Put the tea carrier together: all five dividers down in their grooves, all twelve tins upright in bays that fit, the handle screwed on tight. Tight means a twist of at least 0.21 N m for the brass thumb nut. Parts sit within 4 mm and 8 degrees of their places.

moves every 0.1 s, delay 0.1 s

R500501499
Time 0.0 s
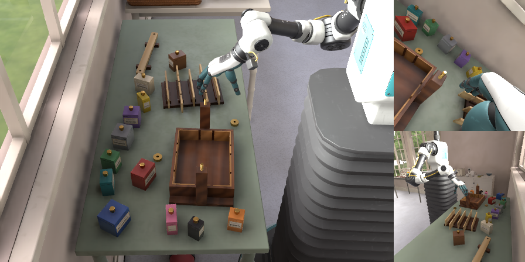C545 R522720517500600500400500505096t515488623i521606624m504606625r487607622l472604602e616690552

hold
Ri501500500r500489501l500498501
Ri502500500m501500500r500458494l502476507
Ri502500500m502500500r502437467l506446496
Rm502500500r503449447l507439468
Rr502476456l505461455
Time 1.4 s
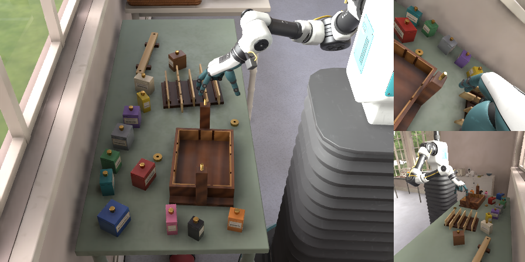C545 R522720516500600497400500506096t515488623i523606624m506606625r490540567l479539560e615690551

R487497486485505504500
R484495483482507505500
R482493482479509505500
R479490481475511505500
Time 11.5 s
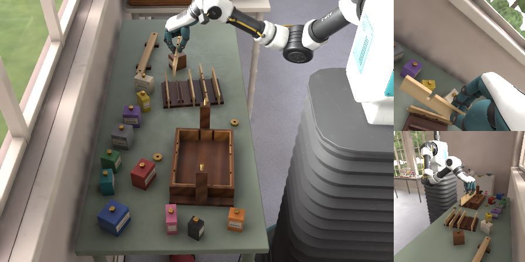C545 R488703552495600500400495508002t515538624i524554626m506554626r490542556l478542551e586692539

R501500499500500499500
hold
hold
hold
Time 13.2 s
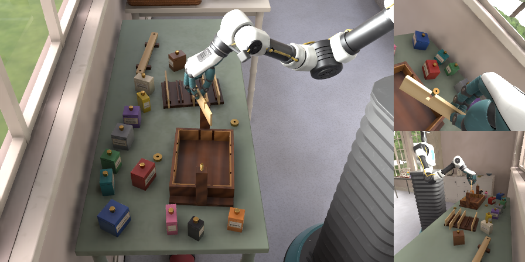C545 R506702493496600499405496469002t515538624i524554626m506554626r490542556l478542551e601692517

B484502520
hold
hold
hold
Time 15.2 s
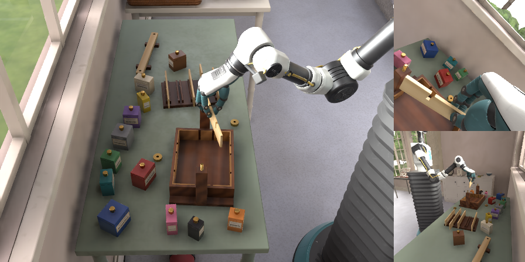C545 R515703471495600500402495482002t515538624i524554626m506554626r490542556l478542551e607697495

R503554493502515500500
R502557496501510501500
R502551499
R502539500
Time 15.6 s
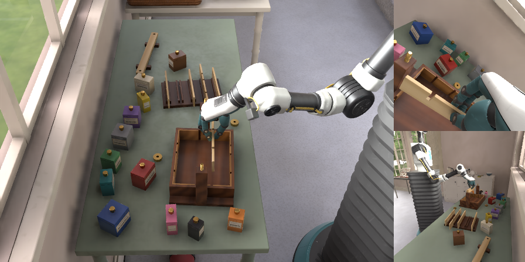C545 R516723467496600502400496504002t515538624i524554626m506554626r490542556l478542551e616701485

R501521500
hold
hold
hold
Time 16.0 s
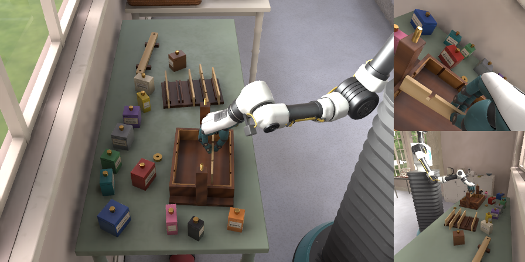C545 R516733468495600502400495505002t515538624i524554626m506554626r490542556l478542551e619702486

R501500499499500500500
R501501499497501500500
R501503500497501500500
R501505501498500500500
R501505501498500501500
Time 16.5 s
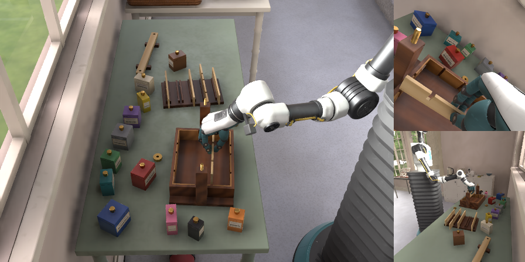C545 R516734467495600499400495506002t515538624i524554626m506554626r490542556l478542551e619703487

R501505501
R501504501499500500500
R501503501
R501503500502500500500
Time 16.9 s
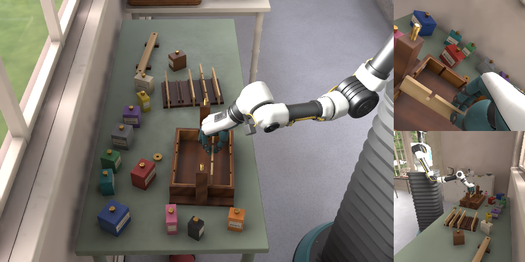C545 R516736468495600497400495506002t515538624i524554626m506554626r490542556l478542551e620703488

R501504498503500500500
R502504497504500500500t502513496m500492496r499501500
R501503497503500500500
hold
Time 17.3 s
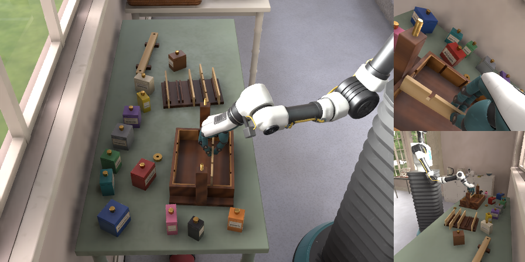C545 R516737468495600500400495506002t515538624i524554626m506554626r490542556l478542551e620703487

R501501499501500500500
hold
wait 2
R501502499t502518493i498491496m499491495
R501504500t502519493
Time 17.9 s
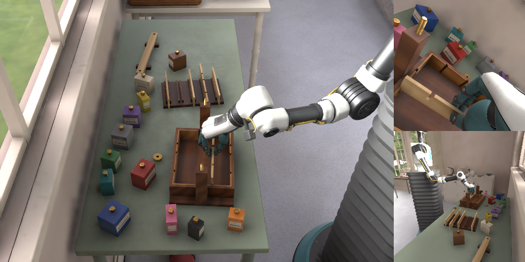C545 R516737467495600503400495505002t515538625i524554626m507554626r490543556l478542551e620703486

R501508500m499490495
R501511500t503519493i498490497
R501514499
R501515499
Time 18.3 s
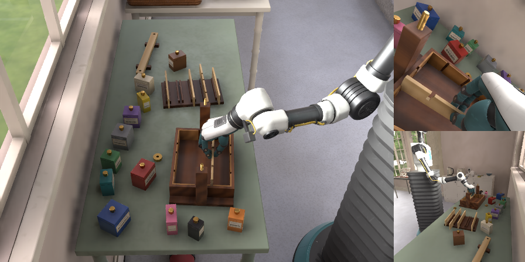C545 R516740468495600502400495505001t515538624i524554626m506554625r490543556l478542551e620703486

R501515499
R501514500
R501509500
hold
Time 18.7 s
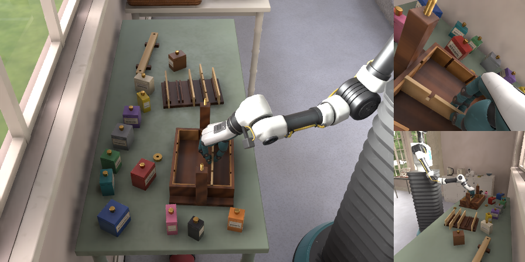C545 R516745468495600503400495505001t516538624i525553626m507554625r490543556l478542551e620703486

hold
R501502499t502514495i498493497m499493496
Rt501505499i499498499m500497499
Rt500499500i500501500m500501500
Rt500497500i500503500m500503500
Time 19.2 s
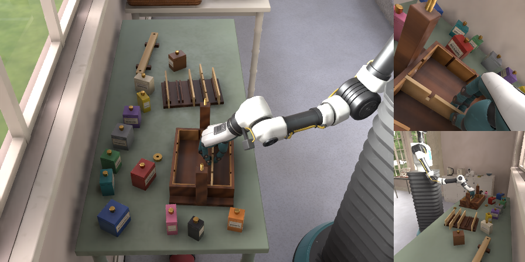C545 R516746468495600502400495505002t516537625i525554626m506554626r490543556l478542551e620703486

Rt500495500i500505500m500505500
Rt500491500i500512500m500510500r500498504l501498503
Rt500495500i499508500m500507500r500499504l501497505
Rr500498507l500499503
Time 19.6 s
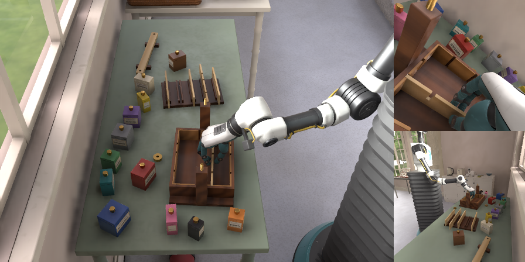C545 R516747467495600502400495505013t515532625i524560626m507560626r490542557l478542551e620703486

Rt500501500i499500500l500499505
Rr500500503
Rr500500502l501499504
Rr500500502l501500502
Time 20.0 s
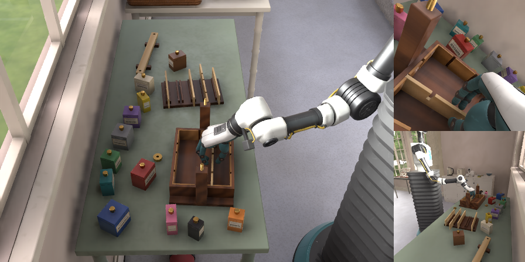C545 R516747467495600503400495505020t515530625i523564626m507564626r490540563l478540557e620703486

hold
Rr500500501
R501498500
R501490500
R503480503
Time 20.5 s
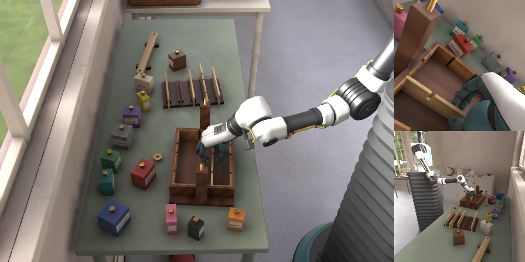C545 R516746468495600503400495505019t515530625i523564626m507564626r490540566l479539559e620703486

R512473514
R523474527501499500500
R530483539502498500500
R532492546502497499500
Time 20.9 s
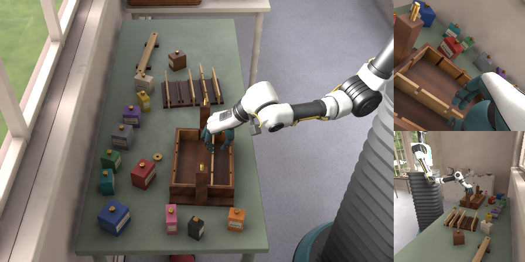C545 R522736474495600503400495505019t515530625i523564626m507564626r490540566l479539559e623704491

R530499550503497499500
R527501552503497499500
R521501554503497500500
R516501555503497500500
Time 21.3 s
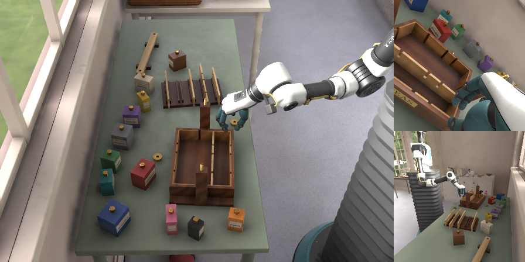C545 R532735492495600506400495501019t515530625i523564626m507564626r490540566l479539559e633705513

R509500556503497500500
R504501556503497500500
R496500556503497500500
R490501556503497500500
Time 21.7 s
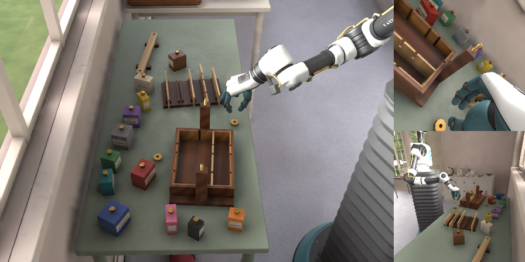C545 R536735514495599510400495497019t515530625i523564626m507564626r490540566l479539559e636691544

R482500554503497500500
R477501553503497500500
R472500549503497500500
R468501548503497500500
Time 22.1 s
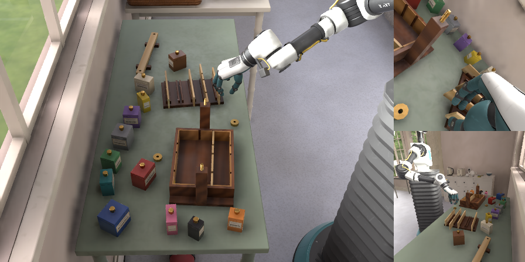C545 R529735539495599514400496492019t515530625i523564626m507564626r490540566l479539559e631672561

R464500546502497501500
R463502542502498501500
R470508532
R480514518
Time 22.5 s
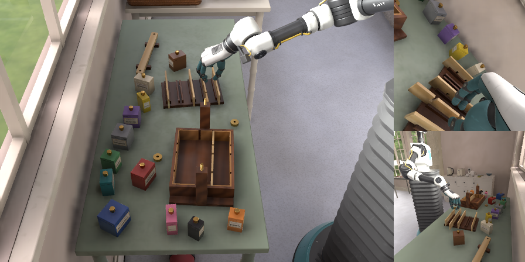C545 R515735557494599516401496488019t515530625i523564626m507564626r490540566l479539559e622671558

R491512507
R497506501
hold
hold
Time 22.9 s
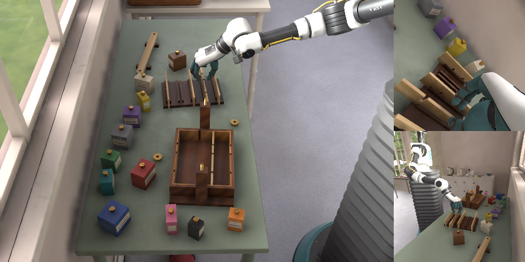C545 R511739560494598516401496488019t515530625i523564626m507564626r490540566l479539559e617676552

R501510498
R501518498t500506500i500493500m500494500
R501521498
R500516499t500506499i500492499m500494499
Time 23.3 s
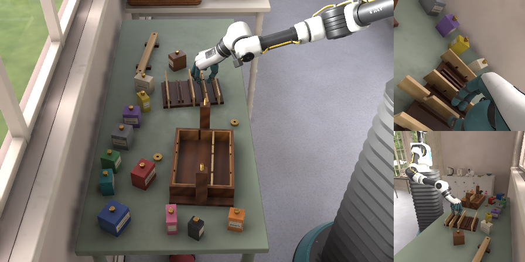C545 R511743560494598516401496488014t515533625i523561626m507561626r490540566l479539559e616678549

R501510499t500506499i500492499m500494499
Ri500493500m500495500
Rt500499500i500499499m500495500
Rt500503499i499497498m500500499
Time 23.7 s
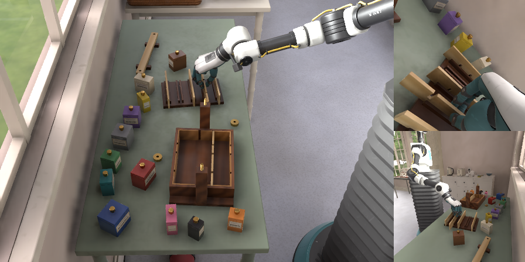C545 R511746560493598516401495488003t515536625i524554627m507555626r490540566l479539559e616681547

Rt501509497i499496498m499499498r500500499l500500499
Rt501514495i499494498m499497498r500500497l501500497
Rt501514496i499493498m499495498
R501495499t501512496i498492497r500500497
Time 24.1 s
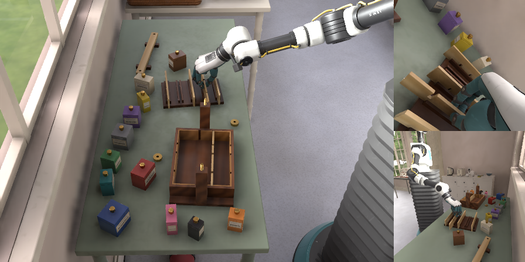C545 R511746560493598516401495488002t515538624i524554626m506555625r490540564l479539558e616681547

R501486499r500500497l501500498
R500471499l500500498
R500457500r500500497l500500498
R495451494r500501497l500500498
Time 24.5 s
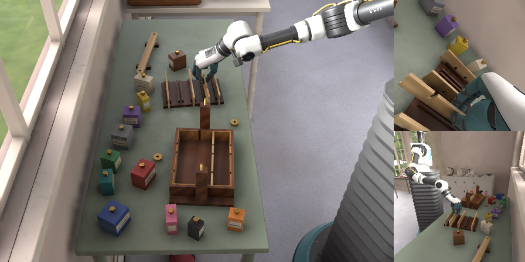C545 R511739560493598516401495488002t515538624i524554626m506555625r490540561l479539555e617678550

R486453484
R476465473500501500500r500501498l500501498
R467480464500502500500
R464493456500503499500
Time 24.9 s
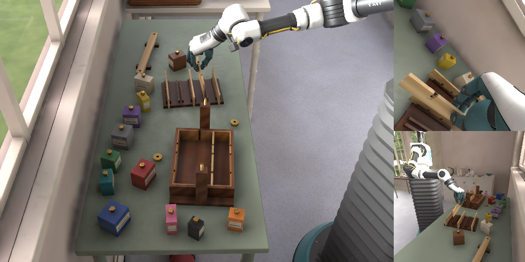C545 R505723554493598516401495489002t515538624i524554626m506555625r490541558l478540553e614671554

R464498450r500501499l500501499
R469500448501502500500
R474500446501503501500
R480500444501503501500r500501499l500501499
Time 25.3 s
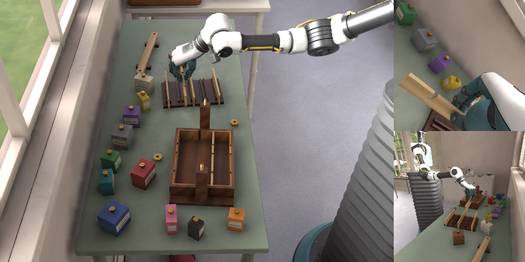C545 R491722535495598517400496492002t515538624i524554626m506555625r490542557l478541552e600681531

R486500443500503500500
R492500443500503500500
R498500441500504500500
R506500441
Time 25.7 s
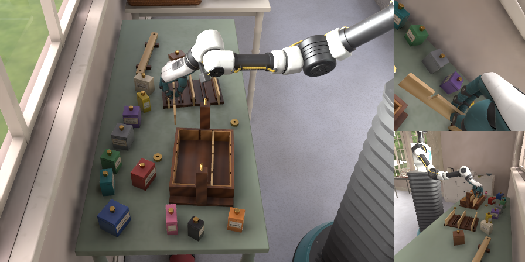C545 R486722513496598517400496496002t515538624i524554626m506555625r490543556l478542551e592683511

R512500442500503501500
R518500445500503501500
R523501445500503500500
R527500447500503500500
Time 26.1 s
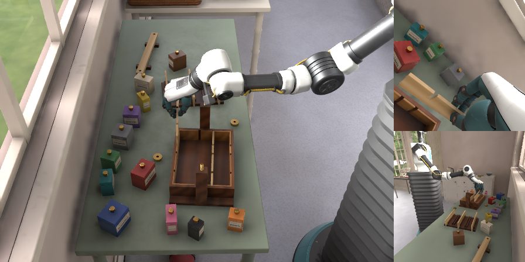C545 R491722491495598517400495501002t515538624i524554626m506555625r490543556l478542551e595688496

R531501449
R532507455500502500500
R528516464
R519526476
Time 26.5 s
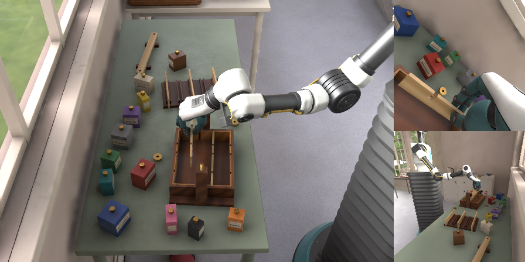C545 R502723472496598517400495504002t515538624i524554626m506555625r490543556l478542551e603693483

R509530489
R503525497
hold
R501504500500500500500
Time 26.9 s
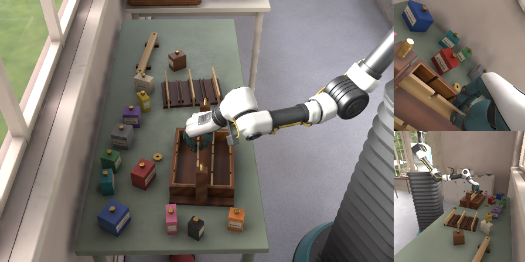C545 R505733468496598517400496504002t515538624i524554626m506555625r490543556l478542551e608696479

hold
hold
R501500500498502500500
R501501500497504500500
R501502500497503500500
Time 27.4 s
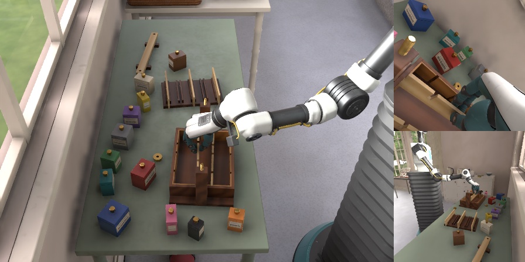C545 R505733468497599517400496505002t515538624i524554626m506555625r490543556l478542551e608696479

R501504500498501500500
R501505500498500501500
R501505501
R501504501499500500500
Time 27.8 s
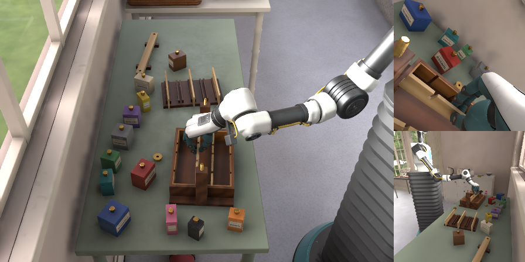C545 R505735468497599513400496507002t515538624i524554626m506555625r490543556l478542551e608696480

R501503501
R501503500501500500500
R501503498503500500500
R501504497504500500500
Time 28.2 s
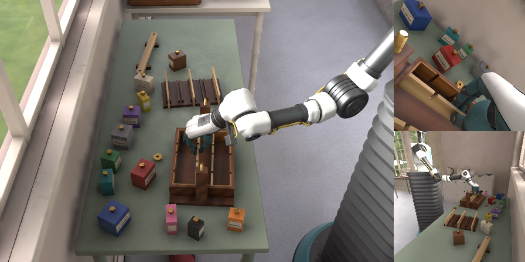C545 R505736468497599513400496508002t515538624i524554626m506555625r490543556l478542551e608697481

R501504497504500500500
hold
hold
hold
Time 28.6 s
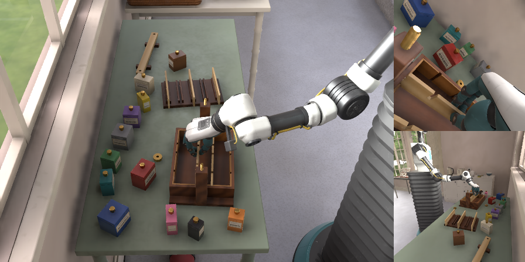C545 R505737468497598517400496507002t515538624i524554626m506555625r490543556l478542551e608696479

R501501500t501514495i498491497m500493496
R501504500t502517494i498490496m500492496
R501508500
R501512499t502517493
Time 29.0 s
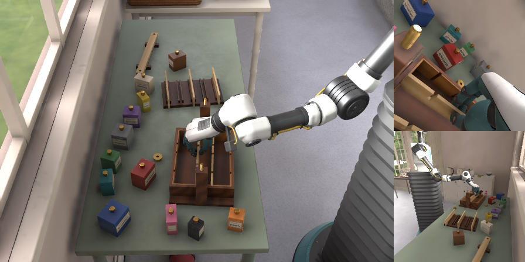C545 R505738468497598517400496507001t515538624i524553626m506554625r490543556l478542551e608696479

R502514499i497490496
R502515499
R501515499
R501514499
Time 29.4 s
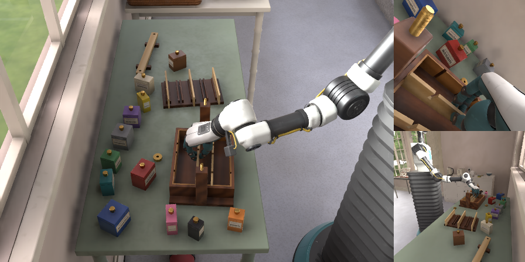C545 R505743468497598518400496507001t515538624i524553626m506554625r490543556l478542551e608696479

R501508499
hold
hold
Rt502513496i498492497m499494497
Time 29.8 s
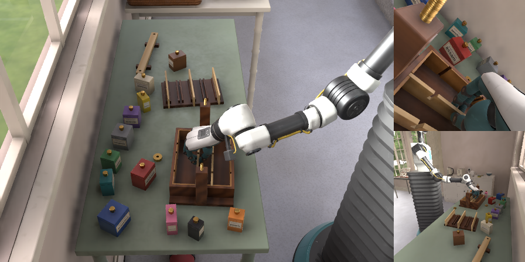C545 R505746468497598517400496507001t515538624i524553626m506554625r490543556l478542551e608696479

Rt500504499i499497499m500498499
Rt500499500i500501500m500501500
Rt500497500i500503500m500503500
Rt500495500i500505500m500505500
Rt500492500i500510500m500508500r500500503l501498504
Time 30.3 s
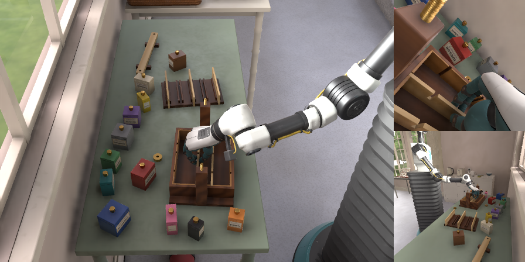C545 R505746468497598517400496507006t515536624i524556626m506557625r490543556l478542551e608696479

Rt500495500i500508499m500506500r500499504l500499503
Rt500498500i500504499r500498507l501498506
Ri500501500r500499504l500499503
Rr499501503l500500503
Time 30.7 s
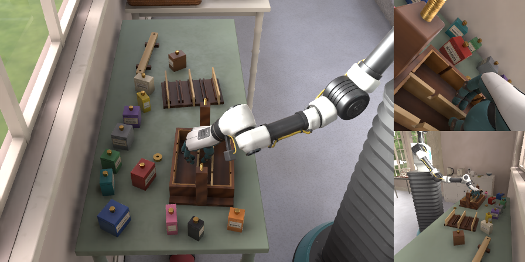C545 R505746468497598517400496507019t515530624i523564625m506563625r490541562l478540556e608696479

Rr500500502l500500502
Ri500499500r500500502
R501499500
R501491500r500499501l501500501
R499480501r500499501
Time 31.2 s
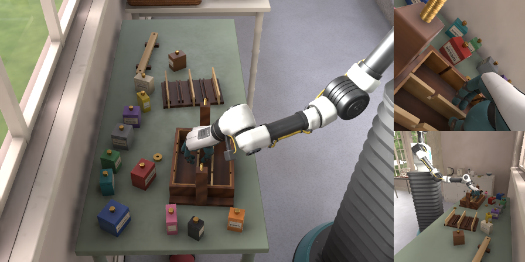C545 R505746468497598517400496507018t515530624i524563625m506563625r490541564l478540558e608696479

R491469509499499500500r500499501
R482463519497497500500
R473469532496495500500r500500501
R470481541495494500500
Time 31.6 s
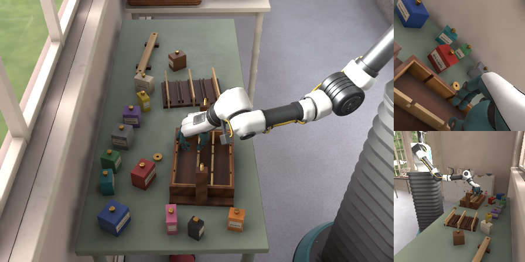C545 R501734472497599515400496505018t515530624i524563625m506563625r490540565l479540559e605695481

R473493550495494500500
R479497555494494501500
R488499557494494501500
R497500558495494500500
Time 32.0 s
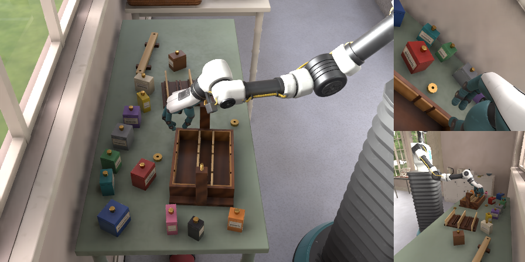C545 R490731492496600508400496497018t515530624i524563625m506563625r490540566l479540559e597690496

R506500558495494500500
R512501555495494500500
R513505545496496500500
R511510530498498500500
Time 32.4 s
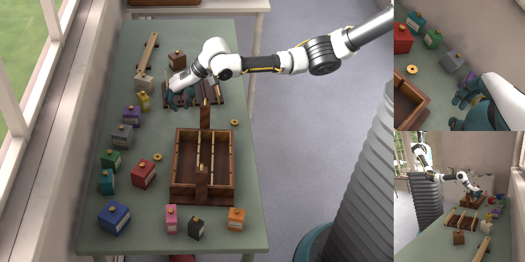C545 R492731514496600501401496489018t515530624i524563625m506563625r490540566l479540559e598687516

R507509514
hold
R501500499
hold
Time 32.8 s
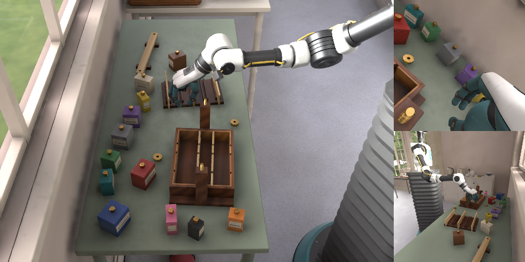C545 R494734519496600499401495488018t515530624i524563625m506563625r490540566l479540559e601686523

hold
hold
hold
B500495500
B500486500
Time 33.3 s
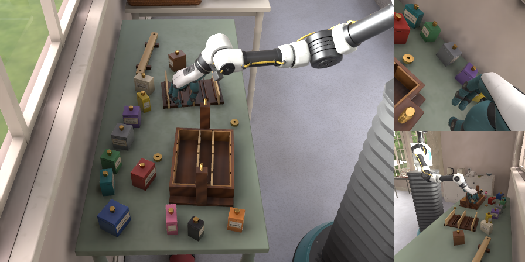C545 R494734520496600500401496488018t515530624i524563625m506563625r490540566l479540559e601686523

B500476499
B500467499
B500461499
B500456499
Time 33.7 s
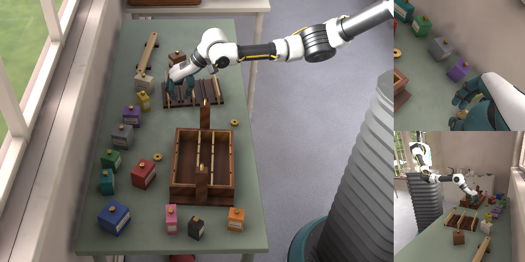C545 R490734529496600500401496488018t515530624i524563625m506563625r490540566l479540559e597686531

B499453499
B500454499
B500458499
B500464499
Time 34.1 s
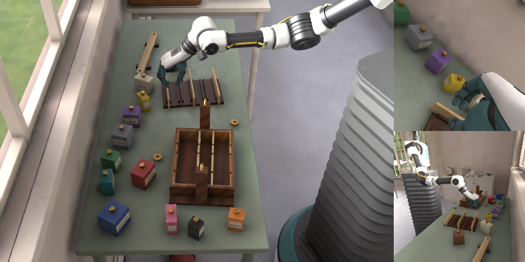C545 R482733547495600500401495489018t515530624i524563625m506563625r490540566l479540559e590686548

B500471499
B500480500
hold
hold
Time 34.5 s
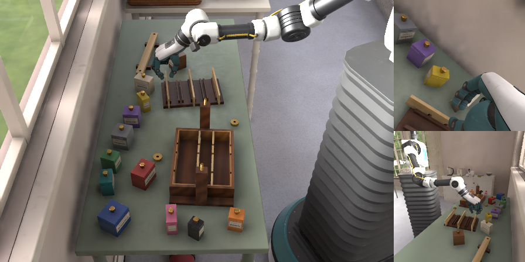C545 R477734558496600499401496489018t515530624i524563625m506563625r490540566l479540559e585686560

hold
hold
hold
hold
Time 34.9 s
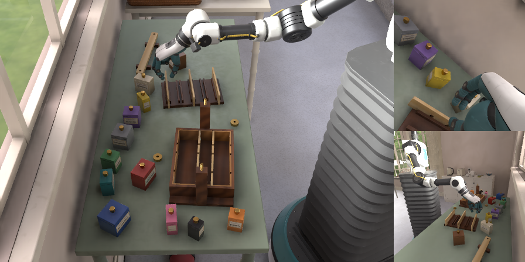C545 R478733556495600500401496489018t515530624i524563625m506563625r490540566l479540559e584686560

hold
hold
hold
hold
